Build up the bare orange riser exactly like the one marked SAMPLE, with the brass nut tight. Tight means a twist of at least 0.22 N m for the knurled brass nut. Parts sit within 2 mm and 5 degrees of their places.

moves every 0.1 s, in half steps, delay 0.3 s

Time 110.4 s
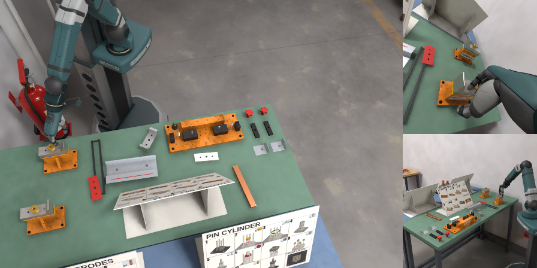C559 R374780403500600500467500406030t515515625i516576625m506543574e404676500

R464498494499508498500
R462500512499508498500
R465500527500508500500i498499500
R481500538
R499502543500504500500i499493500
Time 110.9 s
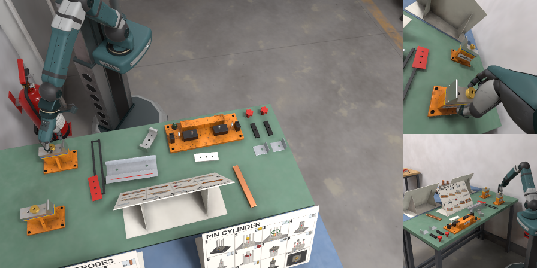C559 R369780396500600500465500406033t515515625i516582626m506543574e402680494

R515502541500500500500i500491500
R528502536500498500500i501489500
R544500520500494500500i502490500
R553500502500490500500i502496500
R542500473500490500500i501502500
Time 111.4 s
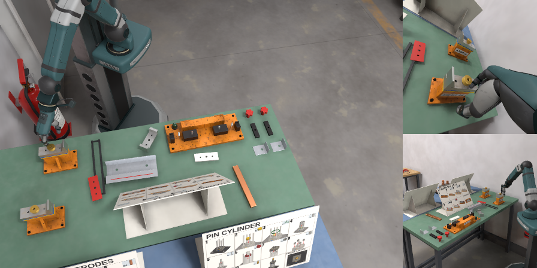C559 R367780405500600499462499408033t515514625i513581625m506543574e402677499

R524502454502492499500
R496502449502498499500i500503500
R473500458500502500500
R459498477498506501500i500501500
R459498497500508500500
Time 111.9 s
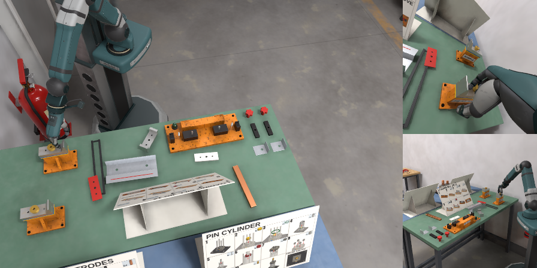C559 R376781399500600500468500405031t515515625i515578625m506543574e404678497

R462500515500508500500
R467500529500508500500
R483500539i499495500
R499500543i499493500
R516500543i500490500
